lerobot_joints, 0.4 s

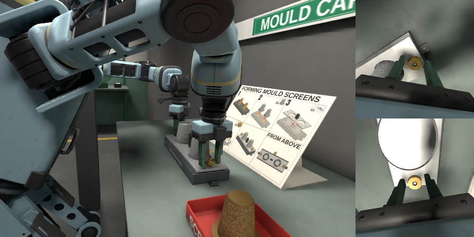R joints -38 137 46 113 99 -60 142, 465 -245 62, 0 0 -100, 99 14 0, 44. L joints 113 22 -95 101 85 -84 -144, 468 54 62, 1 0 -100, 69 72 0, 44. Torso joints 412. Base. Camera 187 -752 318, 31 92 -23, 95 -31 4
{"right_j1.pos": -38.0, "right_j2.pos": 137.1, "right_j3.pos": 46.2, "right_j4.pos": 112.5, "right_j5.pos": 99.2, "right_j6.pos": -60.0, "right_j7.pos": 141.8, "right_grip.pos": 40, "left_j1.pos": 113.0, "left_j2.pos": 22.0, "left_j3.pos": -95.5, "left_j4.pos": 101.0, "left_j5.pos": 85.5, "left_j6.pos": -83.9, "left_j7.pos": -144.1, "left_grip.pos": 40, "t1.pos": 412.3, "forward.pos": 0.0, "left.pos": 0.0, "turn_left.pos": 0.0}

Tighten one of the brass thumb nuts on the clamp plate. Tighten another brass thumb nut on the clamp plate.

{"right_j1.pos": -35.8, "right_j2.pos": 135.8, "right_j3.pos": 48.4, "right_j4.pos": 113.2, "right_j5.pos": 101.4, "right_j6.pos": -63.5, "right_j7.pos": 140.9, "right_grip.pos": 40, "left_j1.pos": 115.9, "left_j2.pos": 22.2, "left_j3.pos": -94.6, "left_j4.pos": 101.7, "left_j5.pos": 88.6, "left_j6.pos": -85.3, "left_j7.pos": -144.1, "left_grip.pos": 40, "t1.pos": 412.9, "forward.pos": -0.1, "left.pos": 0.2, "turn_left.pos": 0.0}
